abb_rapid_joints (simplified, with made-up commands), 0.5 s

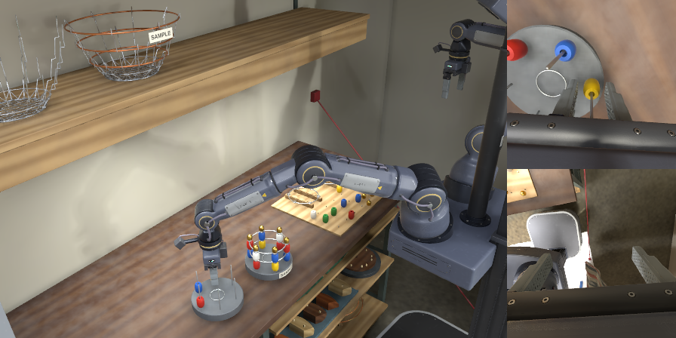R joints -17 -19 -22 102 -27 93 -6, 278 -375 378, 0 0 -100, 0 -100 0, 110. L joints 47 56 -10 42 -4 66 3, 443 680 49, 0 0 -100, 80 -60 0, 36. Torso joints 564. Base. Camera -429 1287 993, 65 -59 -48, -69 -73 -4
T_ROB_R: MoveAbsJ [-17.2,-19.3,-22.4,102.5,-27.3,92.9,-6.2], v10, fine, tool0;
T_ROB_R: g_MoveTo 110.0;
T_ROB_L: MoveAbsJ [47.3,56.1,-10.0,42.2,-4.0,66.1,2.8], v10, fine, tool0;
T_ROB_L: g_MoveTo 36.3;
Set_torso [564.0];
Set_base [0.0,0.0,0.0];

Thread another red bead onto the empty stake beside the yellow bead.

T_ROB_L: MoveAbsJ [46.5,53.2,-10.2,42.3,-4.1,69.0,2.8], v30, fine, tool0;
T_ROB_L: g_MoveTo 36.4;
Set_base [0.0,0.1,0.0];
